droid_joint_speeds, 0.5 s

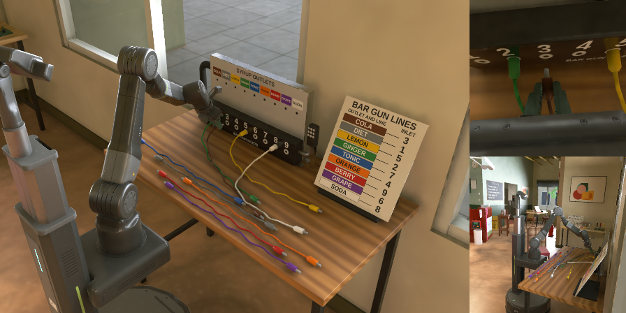R joints -24 40 84 -24 30 42, 673 160 62, 50 0 -87, 0 -100 0, 16. Torso joints 334. Base. Camera -513 -1095 1061, 59 58 -56, 70 -72 0

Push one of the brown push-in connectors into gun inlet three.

[0.02, 0.04, -0.09, 0.07, 0.05, -0.07, 1.00, 0.000, 0.000, 0.000, 0.000]
